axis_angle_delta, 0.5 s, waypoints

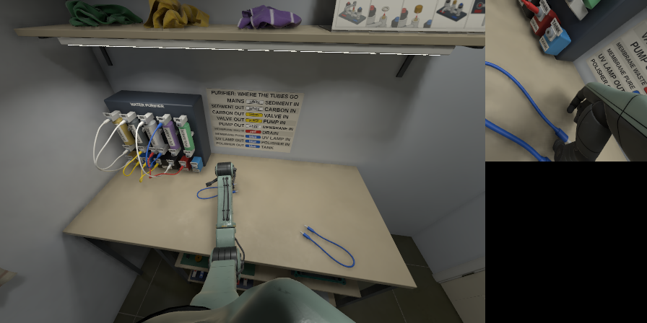R 504 -534 13, -16 -20 -97, 78 -62 0, 41, tips 19 15 142, 19 97 143, 8 53 90, -14 48 80. Base. Head -54 43. Camera 79 -67 756, 43 -59 -68, -81 -59 0

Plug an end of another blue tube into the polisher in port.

position: -0.2 -0.5 -1.0; rotation: 0.01 0.02 1.00 5.4; gripper: 2.8; thumb: 0.3 0.9 -1.3; index: 0.3 -1.0 -1.2; middle: 0.0 -0.1 -0.1; ring: 0.0 0.0 0.0
base: 0.0 0.0 0.0
